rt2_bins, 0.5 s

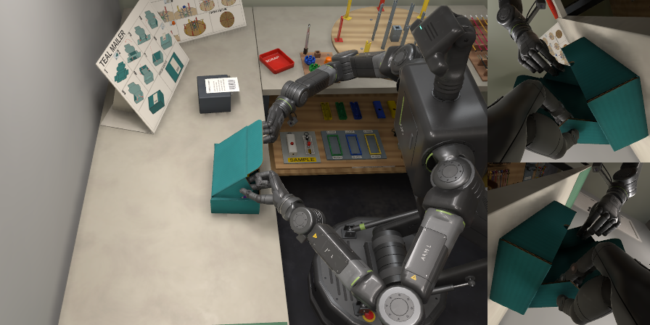R 541 -98 865, 94 24 -23, -24 97 1, 5, tips 14 30 123, 26 50 126, 6 51 123, -10 43 55, -22 42 51. L 542 91 866, 94 -25 -22, 25 97 -1, 0, tips 14 -36 123, 18 -49 125, 5 -50 123, -10 -43 56, -22 -42 51. Base. Camera 572 926 1922, -2 -66 -75, -100 0 2

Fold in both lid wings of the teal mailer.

0 128 128 128 128 128 128 205 128 130 129 126 135 128 129 134 129 128 127 133 128 127 132 128 128 128 128 128 128 255 128 128 128 128 129 127 128 128 128 128 128 128 128 128 128 128 128 128
